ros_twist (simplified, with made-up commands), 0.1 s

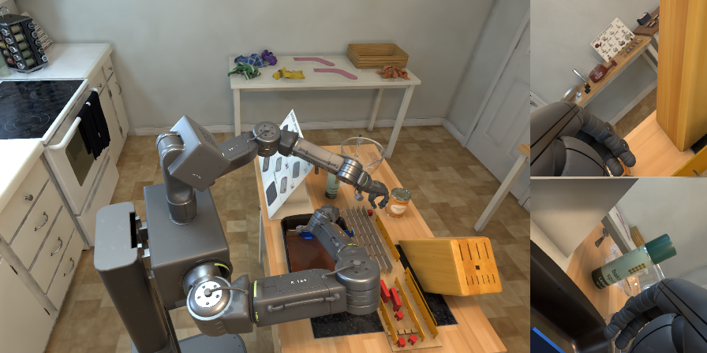R 538 89 1020, 40 6 -92, 45 86 25, 15, tips 12 26 104, 20 53 106, 5 53 105, -8 34 55, -18 33 50. L 712 67 1077, 20 -5 -98, -95 22 -21, 6, tips 12 -30 104, 20 -48 105, 5 -49 105, -8 -34 56, -18 -33 50. Base. Camera 41 -575 1894, 27 72 -64, 94 -33 3

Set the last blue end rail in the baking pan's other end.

right_twist: {linear: {x: 0.000, y: 0.000, z: 0.000}, angular: {x: 0.00, y: 0.00, z: 0.00}}
right_gripper: {position: 0.015}
right_thumb: {thumb_x: 0.000, thumb_y: 0.000, thumb_z: 0.000}
right_index: {index_x: 0.000, index_y: 0.000, index_z: 0.000}
right_middle: {middle_x: 0.000, middle_y: 0.000, middle_z: 0.000}
right_ring: {ring_x: 0.000, ring_y: 0.000, ring_z: 0.000}
right_little: {little_x: 0.000, little_y: 0.000, little_z: 0.000}
left_twist: {linear: {x: 0.000, y: 0.000, z: 0.000}, angular: {x: 0.00, y: 0.00, z: 0.00}}
left_gripper: {position: 0.006}
left_thumb: {thumb_x: 0.000, thumb_y: 0.000, thumb_z: 0.000}
left_index: {index_x: 0.000, index_y: 0.000, index_z: 0.000}
left_middle: {middle_x: 0.000, middle_y: 0.000, middle_z: 0.000}
left_ring: {ring_x: 0.000, ring_y: 0.000, ring_z: 0.000}
left_little: {little_x: 0.000, little_y: 0.000, little_z: 0.000}
cmd_vel: {linear: {x: 0.000, y: 0.000}, angular: {z: 0.00}}
